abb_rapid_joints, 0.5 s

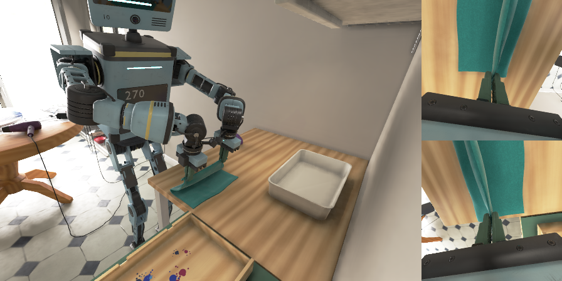R joints 96 17 -99 71 94 -82 -35, 510 -91 88, -18 1 -98, 98 -2 -18, 4. L joints 80 18 -73 72 72 -97 -40, 511 107 83, -16 1 -99, -99 3 16, 4. Torso joints 485. Base. Camera 968 -487 510, -61 68 -41, 74 67 2
T_ROB_R: MoveAbsJ [95.9,17.1,-98.8,71.1,93.9,-81.5,-35.1], vmax, fine, tool0;
T_ROB_R: g_MoveTo 4.2;
T_ROB_L: MoveAbsJ [80.5,17.8,-73.2,72.3,72.1,-97.0,-40.3], vmax, fine, tool0;
T_ROB_L: g_MoveTo 4.4;
Set_torso [484.7];
Set_base [0.0,0.0,0.0];

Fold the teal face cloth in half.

T_ROB_R: MoveAbsJ [89.0,5.2,-97.8,41.8,94.0,-81.3,-52.1], vmax, fine, tool0;
T_ROB_R: g_MoveTo 21.2;
T_ROB_L: MoveAbsJ [80.3,6.3,-74.5,43.6,70.1,-90.5,-55.9], vmax, fine, tool0;
T_ROB_L: g_MoveTo 21.4;
